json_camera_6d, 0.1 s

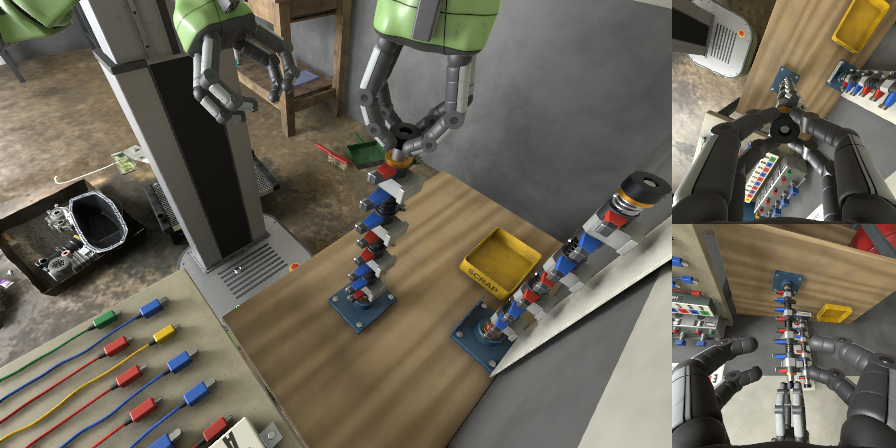R -92 -158 414, 51 80 32, 58 -59 56, 50, tips 18 -33 133, 18 33 132, -18 33 132, -18 -33 132. L 73 -98 331, -6 66 75, 92 33 -21, 9, tips 19 13 146, 18 -12 146, -18 -10 145, -18 12 145. Base. Camera 1285, 5 -66 -75
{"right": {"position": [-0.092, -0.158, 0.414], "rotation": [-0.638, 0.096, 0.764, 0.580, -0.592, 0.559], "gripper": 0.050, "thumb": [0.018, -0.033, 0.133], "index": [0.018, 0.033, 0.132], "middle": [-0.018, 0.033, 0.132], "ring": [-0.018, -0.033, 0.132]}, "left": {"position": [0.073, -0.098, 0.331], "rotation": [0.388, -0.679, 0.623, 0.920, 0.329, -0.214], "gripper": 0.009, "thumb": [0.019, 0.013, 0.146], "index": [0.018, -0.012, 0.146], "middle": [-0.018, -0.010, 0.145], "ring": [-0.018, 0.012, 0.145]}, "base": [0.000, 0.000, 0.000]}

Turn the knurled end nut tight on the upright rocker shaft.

{"right": {"position": [-0.092, -0.158, 0.415], "rotation": [-0.638, 0.096, 0.764, 0.580, -0.592, 0.560], "gripper": 0.051, "thumb": [0.018, -0.033, 0.133], "index": [0.018, 0.033, 0.131], "middle": [-0.018, 0.033, 0.132], "ring": [-0.018, -0.033, 0.132]}, "left": {"position": [0.073, -0.099, 0.330], "rotation": [0.786, -0.436, 0.439, 0.616, 0.612, -0.495], "gripper": 0.000, "thumb": [0.018, 0.001, 0.141], "index": [0.018, 0.006, 0.137], "middle": [-0.017, 0.002, 0.139], "ring": [-0.017, -0.002, 0.139]}, "base": [0.000, 0.000, 0.000]}
